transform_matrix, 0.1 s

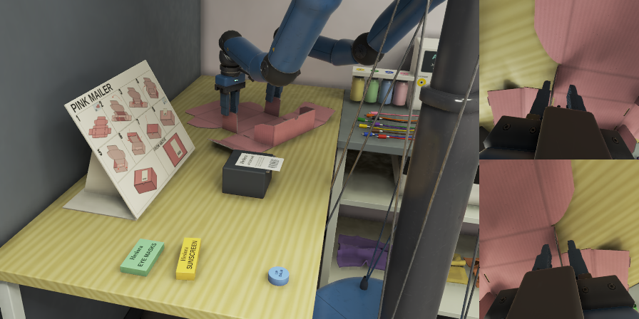R 636 -102 69, 14 3 -99, 21 -98 0, 32. L 592 118 71, 0 0 -100, 21 -98 0, 32. Base. Camera -668 978 617, 73 -53 -43, -57 -82 3
right matrix: 0.967 0.213 0.140 0.636 0.211 -0.977 0.028 -0.102 0.143 0.002 -0.990 0.069; gripper: 0.032
left matrix: 0.977 0.212 0.001 0.592 0.212 -0.977 0.003 0.118 0.002 -0.003 -1.000 0.071; gripper: 0.032
base: 0.000 0.000 0.000

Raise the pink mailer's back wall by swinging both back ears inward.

right matrix: 0.967 0.212 0.140 0.635 0.211 -0.977 0.029 -0.101 0.143 0.002 -0.990 0.069
left matrix: 0.973 0.229 0.001 0.591 0.229 -0.973 0.003 0.123 0.001 -0.003 -1.000 0.061; gripper: 0.000
